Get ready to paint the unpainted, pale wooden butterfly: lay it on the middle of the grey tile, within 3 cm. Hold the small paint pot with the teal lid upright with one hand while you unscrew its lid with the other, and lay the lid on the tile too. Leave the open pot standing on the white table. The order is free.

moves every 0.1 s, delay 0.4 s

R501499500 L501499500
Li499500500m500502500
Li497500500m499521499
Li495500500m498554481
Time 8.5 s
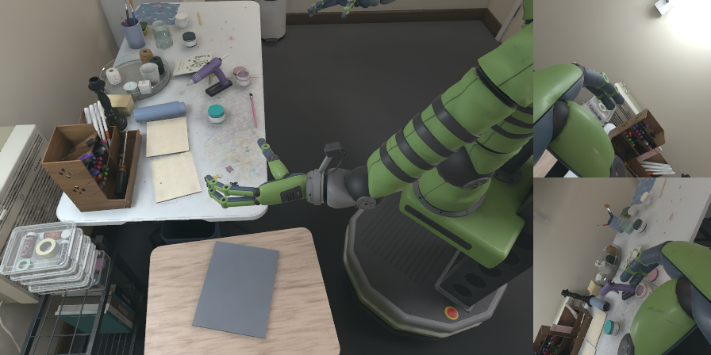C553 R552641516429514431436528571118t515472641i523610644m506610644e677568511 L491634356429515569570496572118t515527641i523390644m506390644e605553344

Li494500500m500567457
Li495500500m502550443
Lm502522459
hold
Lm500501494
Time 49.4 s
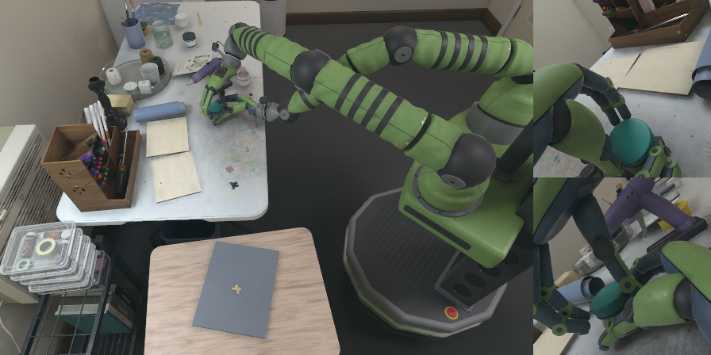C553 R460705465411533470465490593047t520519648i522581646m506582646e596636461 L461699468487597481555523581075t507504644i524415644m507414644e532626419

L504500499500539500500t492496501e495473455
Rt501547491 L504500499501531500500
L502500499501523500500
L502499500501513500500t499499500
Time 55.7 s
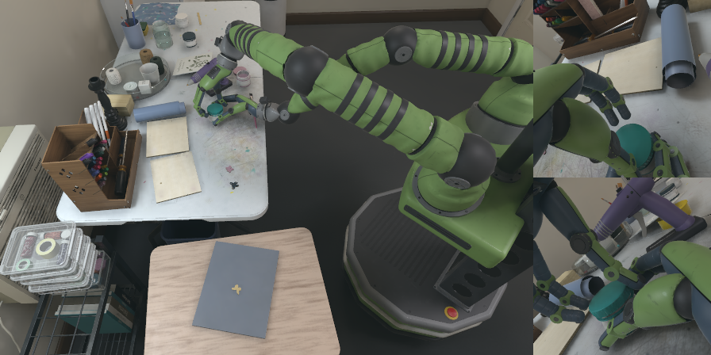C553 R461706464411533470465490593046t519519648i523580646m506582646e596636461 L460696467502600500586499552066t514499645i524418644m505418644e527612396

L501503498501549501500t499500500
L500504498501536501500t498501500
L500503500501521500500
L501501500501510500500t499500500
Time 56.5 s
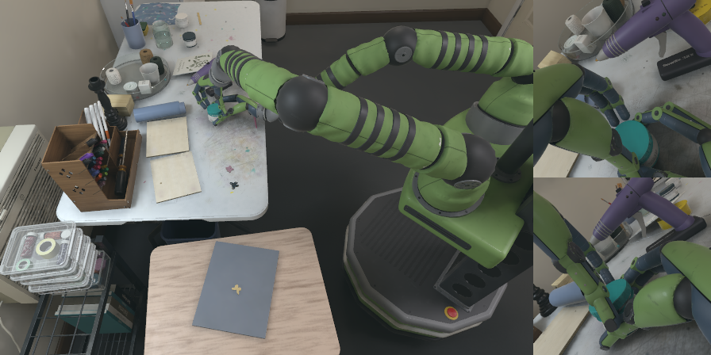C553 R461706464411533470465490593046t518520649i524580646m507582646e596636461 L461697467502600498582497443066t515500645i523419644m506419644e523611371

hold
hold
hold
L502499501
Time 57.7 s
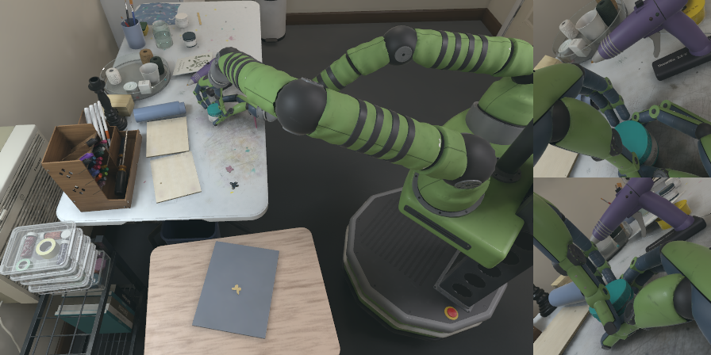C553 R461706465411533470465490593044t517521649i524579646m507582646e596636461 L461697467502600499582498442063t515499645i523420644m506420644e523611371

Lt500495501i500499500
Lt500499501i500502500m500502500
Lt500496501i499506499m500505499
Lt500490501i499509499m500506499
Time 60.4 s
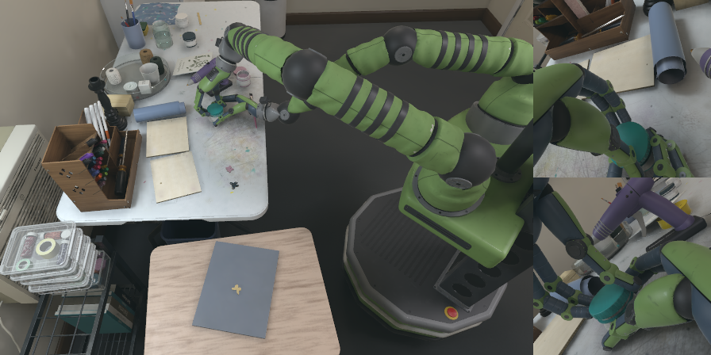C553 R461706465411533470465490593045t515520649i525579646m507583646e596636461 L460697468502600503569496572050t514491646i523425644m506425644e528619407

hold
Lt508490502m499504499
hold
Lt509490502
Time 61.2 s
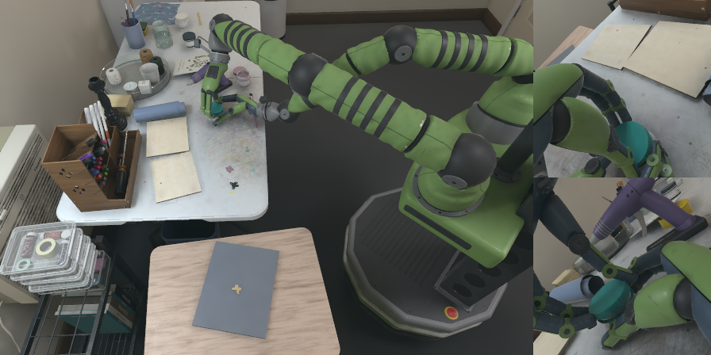C553 R461706465411533468463490593045t516521649i525579646m507582646e596636462 L461697468501600503528497596050t511490646i524425644m506425644e531631420

Lt500502500i500498500m500498500
Rt506548491i494458484 Lt502502500i500497500m500497500
Lt502503500i500497500m500497500
Lt504508499i500496500m500496500
Lt506509499i499497500
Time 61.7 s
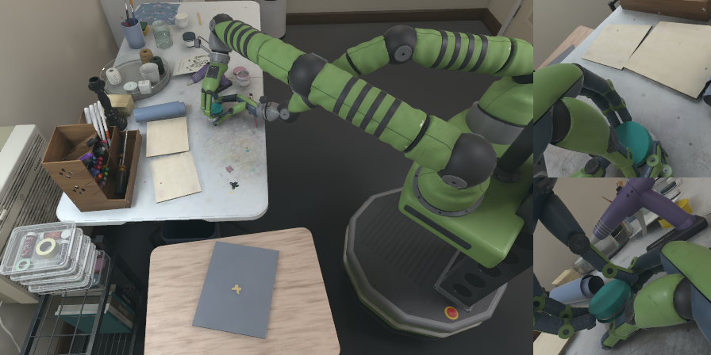C553 R461706465411533469464490593045t516521649i525579646m507582646e596636462 L460697468501600503527497596052t509491646i524424644m506423644e531630420

L501499500t507510498m500499500
Lt508510498
Lt509510498
Lt510510498
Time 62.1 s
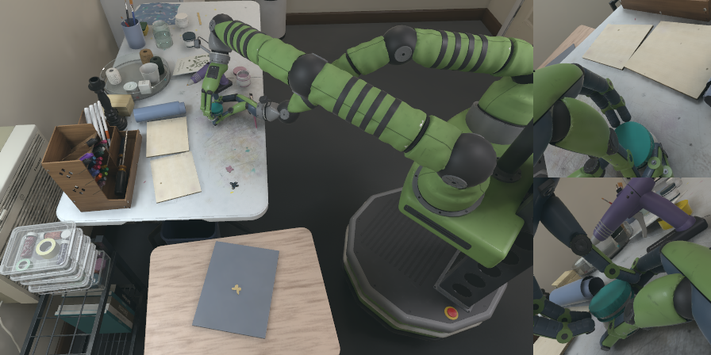C553 R460705465411533469464490593046t518520649i521580646m506582646e596636462 L460697468501600502527498596060t510495646i524420644m506419644e531631420

Rt502549492i498459486m500476493 L501498501500504501500t510510497
L501496501500511501500t510510497
L501495501501523501500t510510497
Rt502548491i497458485 L501493502501536500500t509510497
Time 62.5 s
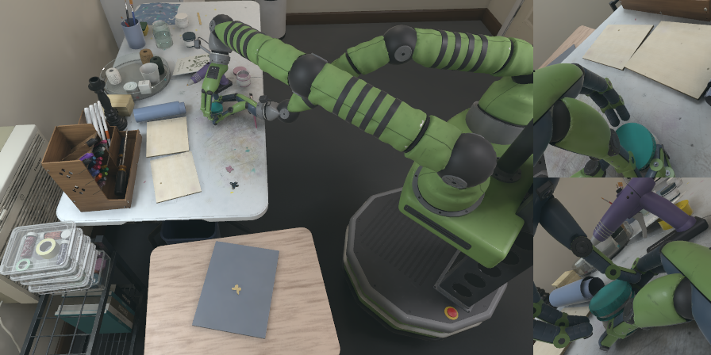C553 R460705465411533469464490593046t519519649i521580646m506581646e596636462 L461697468501600502527498596062t511497646i523419644m506419644e531630420

L502493502501547500500
L503494502501555500500t503509497
Rt501548492i498458485 L504496501501559499500t499509497e492467443
L504497500501561499500t497508497
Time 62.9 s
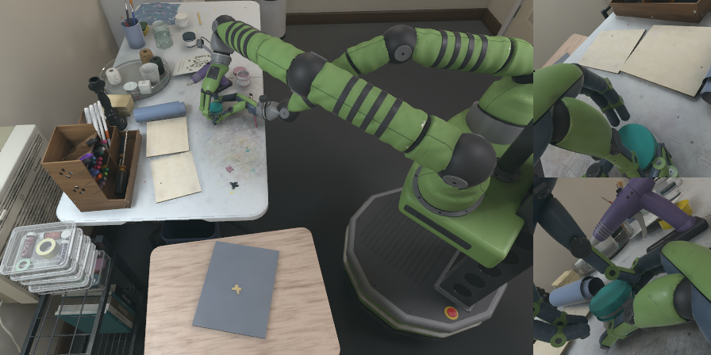C553 R460705465411533469464490593045t518521649i522580646m506581646e596636462 L460697468501600501547498588065t519499645i523419644m506419644e529623413

L502498498501562500500t495502499
L502498498501562500500t494497500
L502499498501560500500t495496501
L502500499501556500500t497496501
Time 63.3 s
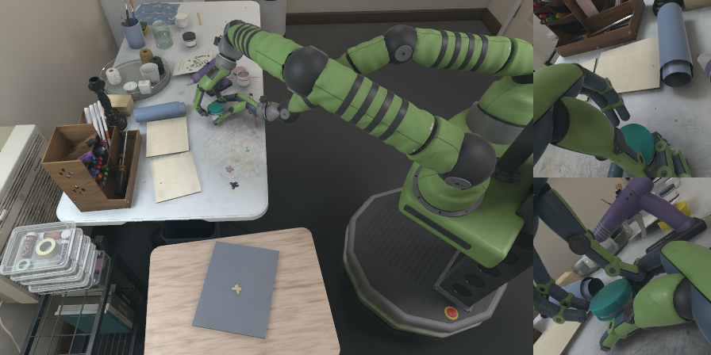C553 R461705465411533470465490593046t516520648i522580646m505582646e596636461 L461696468502600501587498550070t522504644i523419644m506419644e527612395

L501503498501548500500e491513462
L500504497501537500500t496499500
L500505498501525501500
hold
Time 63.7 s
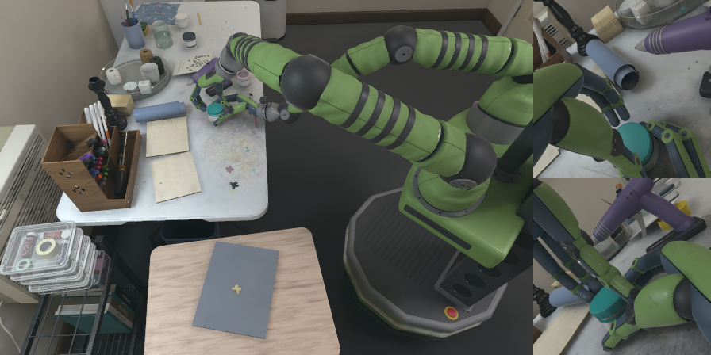C553 R461705464410533470465490593046t514520648i523580646m506582646e596636461 L461695468503600499597497475066t518500645i523419644m506419644e525608379

Lt501500500
L501499500500501500500
hold
hold
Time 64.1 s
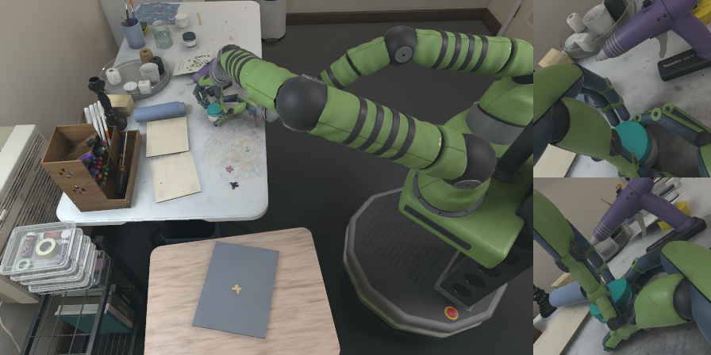C553 R461705464410533470465490593046t514520648i523580646m506582646e596636461 L461697467502600499582498443065t514499645i523419644m506419644e523611371

Lt500498500i500503500m500503500
Lt500496500i500505500m500505500
Li500505500m500505500
Lt500495501i500505500m500505500
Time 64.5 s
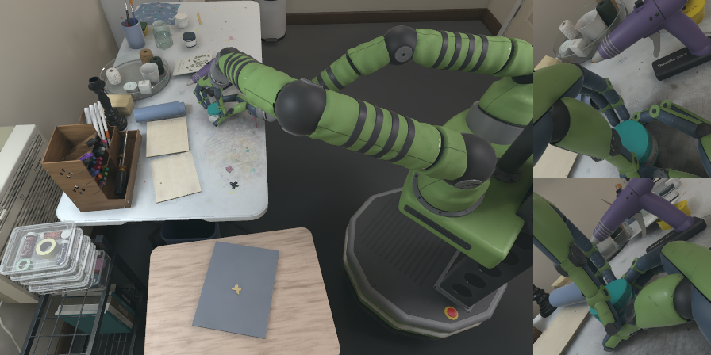C553 R461705465410533470465490593046t514520648i523580646m506582646e596636461 L461697467502600499581498442065t515499645i523419644m506419644e523612371

Lt500495501i500501500m500501500
Lt500495501
Lt501500500i500501500m500501500
Rt506548492m500474492 Lt501496501i500505499m500503499
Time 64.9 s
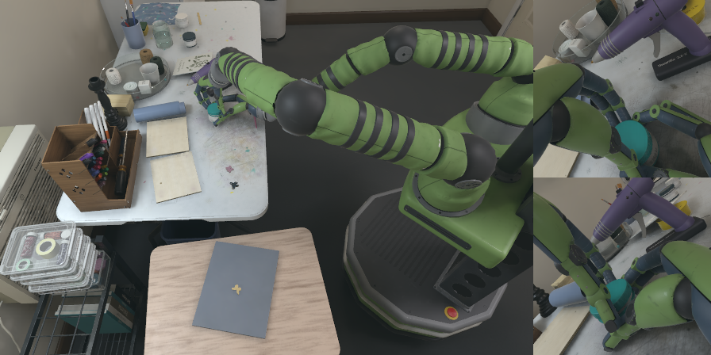C553 R461705465410533470465490593046t514520648i523580646m506582646e596636461 L461697467502600499582498442055t515494646i523424644m506424644e523612371

Lt501492501i499508498m500505498
Lt500488502i499510498m500506498
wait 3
L501499500500499500500
L501499500500497500500
L501499500500496500500
L501499500500494500500
L501499500500489500500
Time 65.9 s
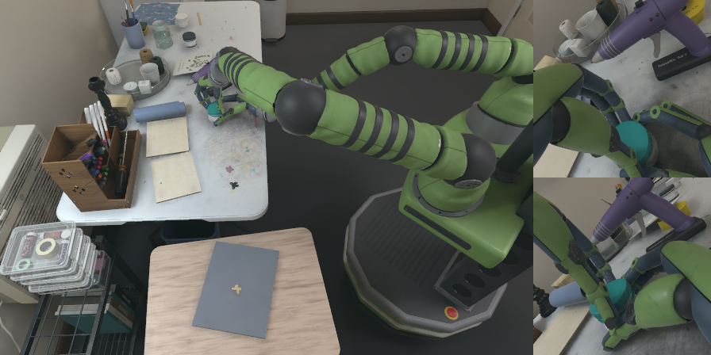C553 R461705465410533470465490593046t514520648i523580646m506582646e596636461 L461697467502600499582498442052t514492646i523425644m506425643e523612371

L501499500500481501500
L502499500500469501500
L502498501500457501500t503490501
Rt507548492m499474492 L502498501500448500500
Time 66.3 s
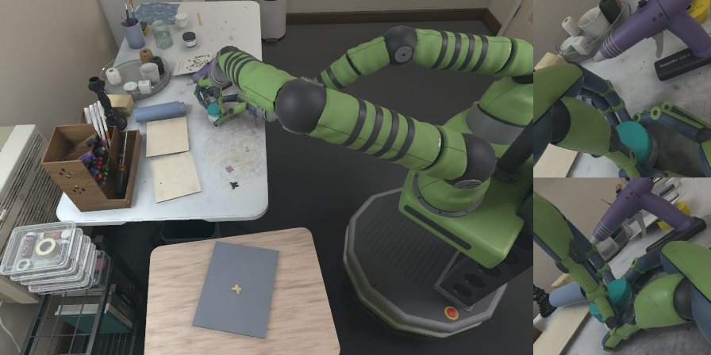C553 R461706465410533470465490593046t514520649i523580646m506582646e596636461 L461697467503600499584497446051t513492646i523425644m506425643e523611372

L501498502500442501500t506490501m499505499e504508548
L501498501500442501500
L501499501499446501500
L502498501499458501500t500490502
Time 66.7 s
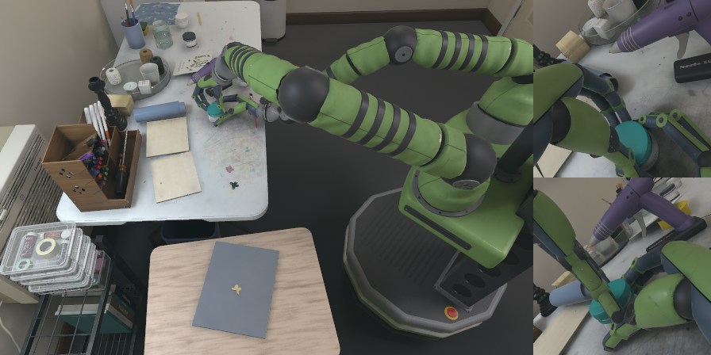C553 R461706464411533469464490593046t514520648i523579646m507582646e596636461 L461697467503600500598497479051t512492646i523426644m507425643e525608381

L502499500499469501500
L502498500499483501500
L501499500
Lt499490501
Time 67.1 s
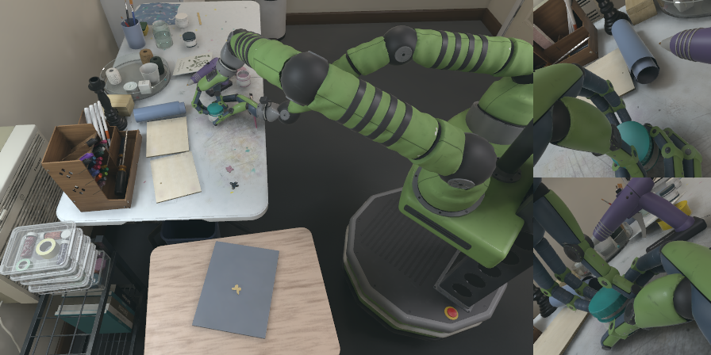C553 R461706465410533470465490593045t516521649i523580646m506582646e596636461 L461697468503600502591497542051t517492646i523426644m506426643e526613396

hold
L501499500500500500500
hold
Lt500495501i500503500m500502500
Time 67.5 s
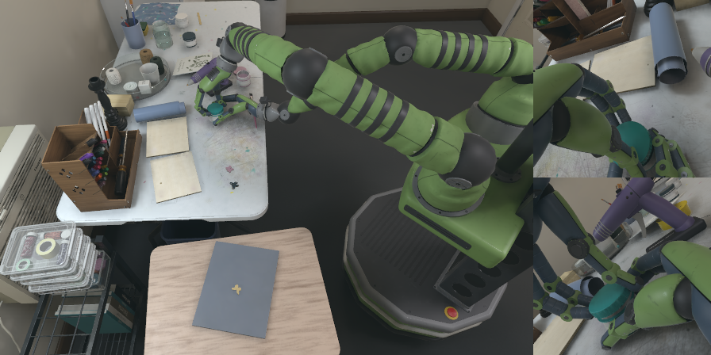C553 R461705465410533470465490593045t516521649i523580646m506582646e596636461 L461697468502600502580498559051t516492647i523426644m506426643e527615400

Lt501500500i500499500m500501500
Lt500501500m500499500
Lt500501500i500498500m500498500
Lt500502500i500498500m500497500
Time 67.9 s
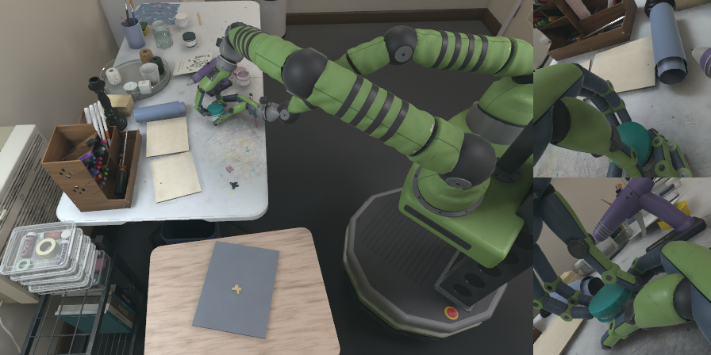C553 R461705465410533470465490593045t516521649i523580646m506582646e596636461 L461697468502600502580498560051t515492646i523426644m506426643e527615400

Rt504548491m500475492 Lt500502500i500497500m500497500
Lt500508499i500492500m500492500
hold
Lt500505499
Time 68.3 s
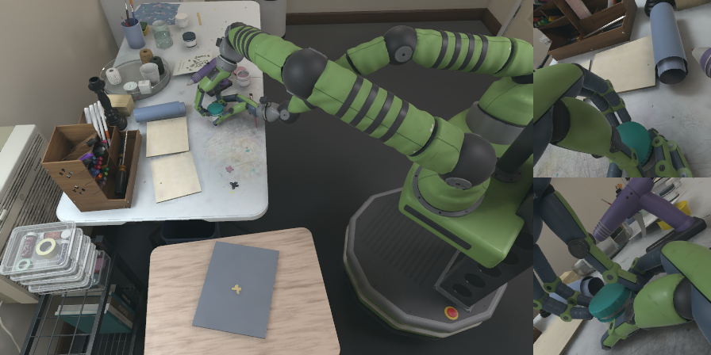C553 R461705465410533470465490593045t517521649i523580646m506582646e596636461 L461697468502600502580498560055t515495646i523424644m506425644e527615400

Lm500498500
Rt503549492 L502499500499500502500
L503500500497501505500
L504502501494503509500
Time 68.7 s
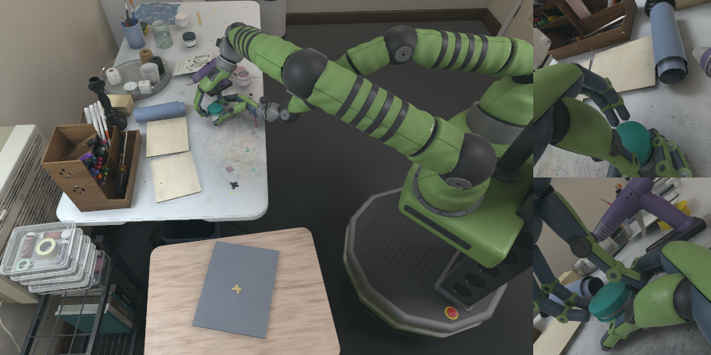C553 R461705465410533470465490593046t516520648i523580646m506582646e596636461 L461697468502600502580498560070t515502645i523417644m506417644e527615400

L506504502491505513500
L505505502490505514500
L505504502491504513500
L504503501493503509500
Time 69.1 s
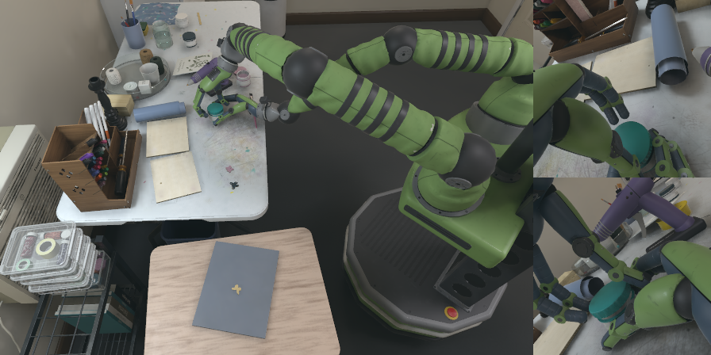C553 R461705465410533470465490593045t515520649i523580646m506582646e596636461 L461697468496600498581505558072t515503645i523416644m506416644e528614401

hold
L502500500
L501499499500500501500
hold
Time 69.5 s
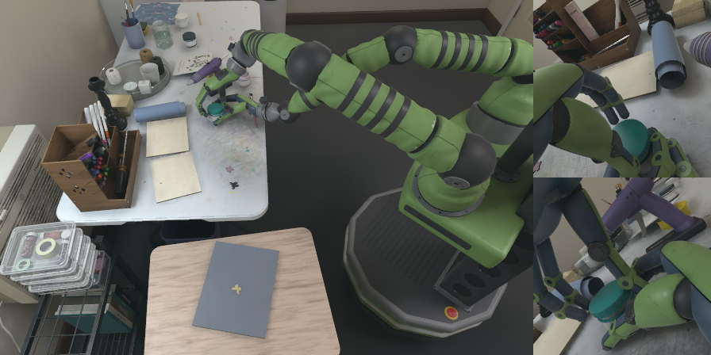C553 R461705465410533470465490593045t515520649i523580646m506582646e596636461 L461699468482598489582521553072t515503645i523416644m506416644e529613405

hold
Lt500500499
hold
hold
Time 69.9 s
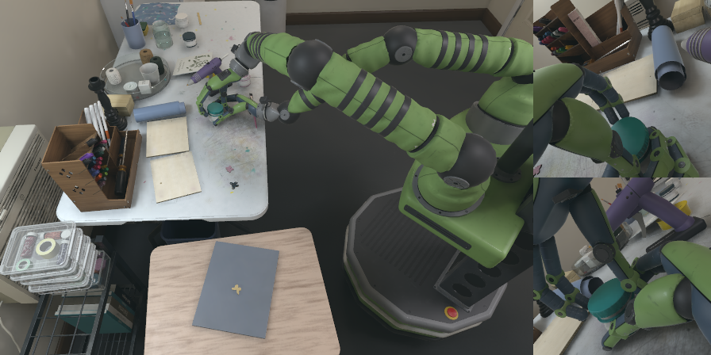C553 R461705465410533470465490593045t515521649i523580646m506582646e596636461 L462699468481597488582523552072t515503645i523416644m506416644e530613406

hold
L500499499t499502499
hold
hold
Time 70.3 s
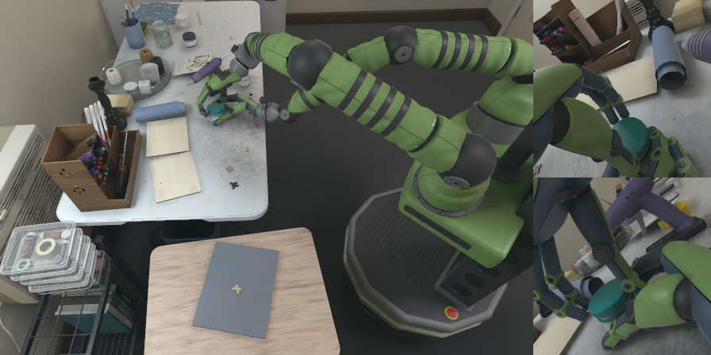C553 R461705465411533470465490593045t515520649i523580646m506582646e596636461 L462699468481597488582523552071t515502645i523416644m506416644e530613406

L500499500t499500500i500505500m500505500
L500499501t500499500
Lt500499500i500505500m500505500
Lt501500500i500505500m500505500
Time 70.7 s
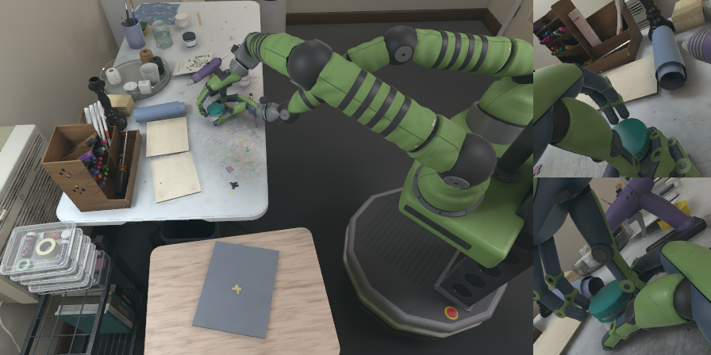C553 R461705465411533470465490593045t515521649i523580646m506582646e596636461 L461699468481597488582522552071t515502644i523416644m506416644e530613406

Li500505500m500505500
Li500505500m500505500
Li500501500m500505500
Li500499500m500501500
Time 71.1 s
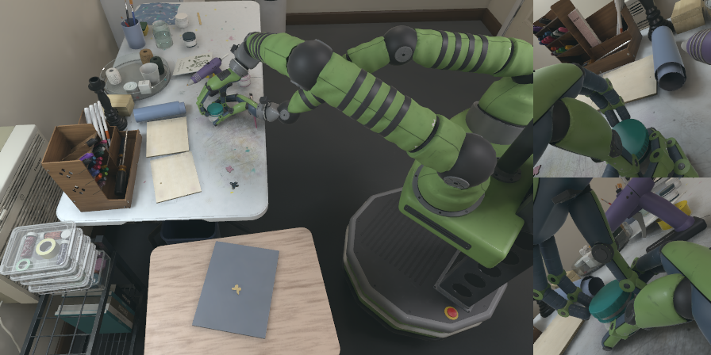C553 R461705465411533470465490593045t515521649i523580646m506582646e596636461 L461699468481597488582522552065t515502644i523422644m506422644e530613406

Lt500493502i499504499m500501500
Lt500486503i499509498m500503499
Lt500481503i499513497m500506498
hold
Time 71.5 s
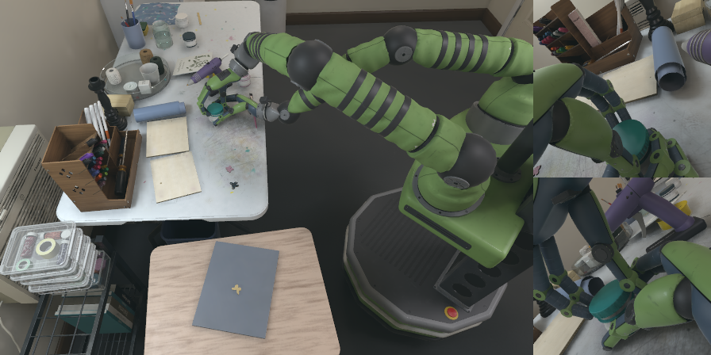C553 R461705465411533470465490593045t515521649i523580646m506582646e596636461 L461699468481597488582523552062t515503645i523424644m506426644e530613406

L501500500t500484502i499514497m500508498
hold
hold
L501497500t501485502
L501495500
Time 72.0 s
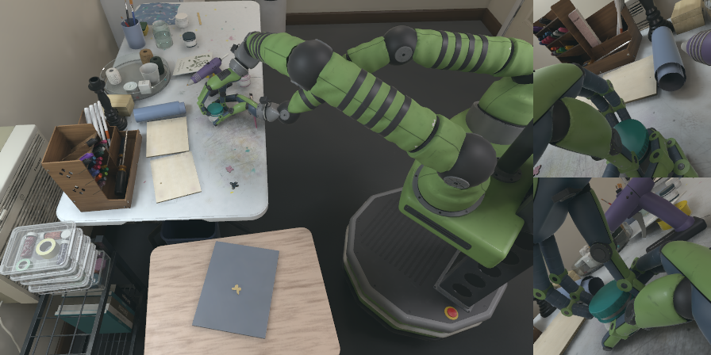C553 R461705465410533470465490593045t515521649i523580646m506582646e596636461 L461699468481597488582522552057t515498646i523425644m506426644e530613406

L501492500
L501490500
L501485500
L501481500
L501478500
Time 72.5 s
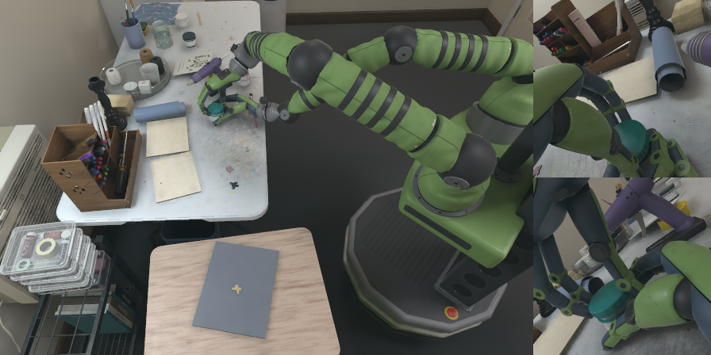C553 R461705465410533470465490593045t515521649i523580646m506582646e596636461 L461698468481597488582522552055t515497646i523427644m506427644e530613406

L502478500
L502484500
hold
hold
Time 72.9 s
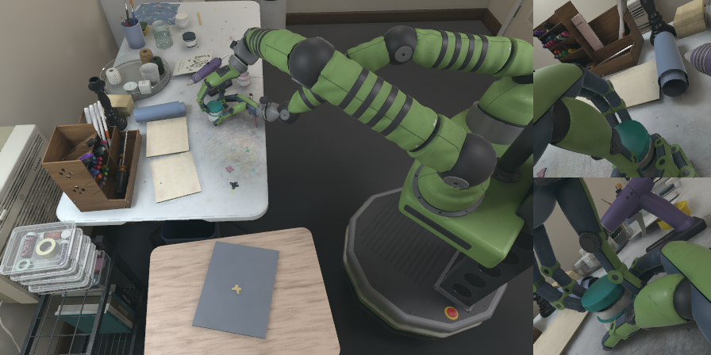C553 R461705465410533470465490593045t515521649i523580646m506582646e596636461 L461694468481597488582523552055t515497646i523427644m506427644e531610405

hold
Rt503537496i498468491m499481495 L503497492
Rt501512500i499489498m500493499 L505495482t502486502
Rt500499500i500501500m500501500 L509492466
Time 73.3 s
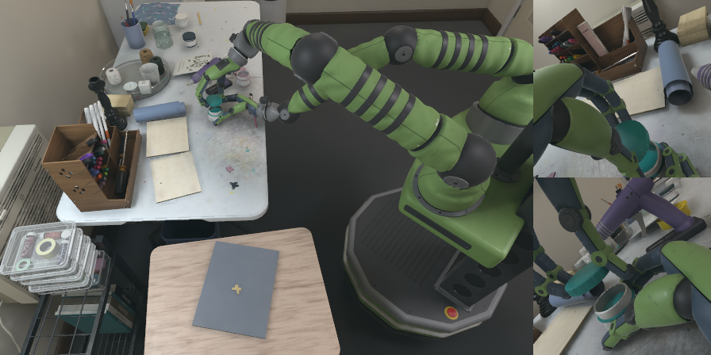C553 R461705465411533470465490593045t515521649i523580646m506582646e596636461 L461689468481597488582522552055t515497646i523427644m506427644e531608404

Rt500499500i499502500m500501500 L512490453
Rt500499500i499502500m500501500 L515491440500502499500e504468447
Ri499501500m500501500 L517494432501504497500e507465439
Rt500493499i500504499m500504499 L518498427501507495500e512465434
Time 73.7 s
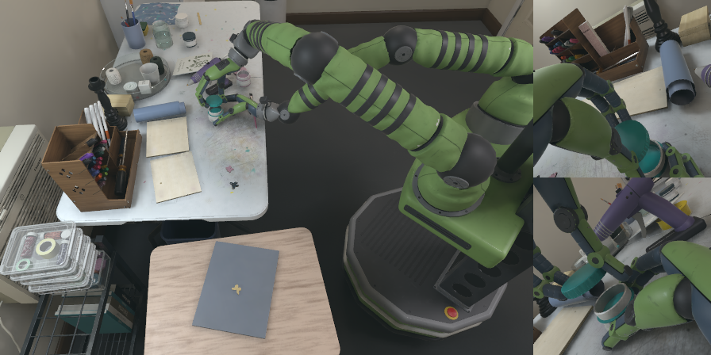C553 R461706465411533470465490593047t515519649i524580646m506583646e596636461 L462689465481597488582523552055t515497646i523427644m506427644e531605400

Rt500480496i500508498m500509498 L518501425502509494500
Rt500471493i500513498m500512497 L518503425502510493500
R502498501t500479494i500507499m500507498 L518504424502511493500
R509495503t500489496i500501499m500500499 L518505425502511493500
